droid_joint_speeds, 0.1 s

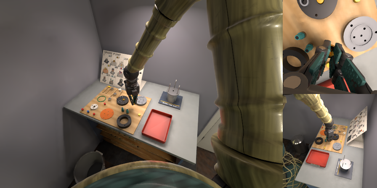R joints 141 4 20 116 -31 -31 34, 649 -80 974, 1 0 -100, 12 -99 0, 10. Torso joints 667. Base. Head -13 43. Camera 131 -18 1521, 71 -17 -68, -23 -97 0

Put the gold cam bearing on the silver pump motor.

[0.27, 0.29, -0.19, 0.04, 0.02, -0.24, -0.19, 0.94, 0.000, 0.000, 0.000, 0.00, 0.00, 0.00]
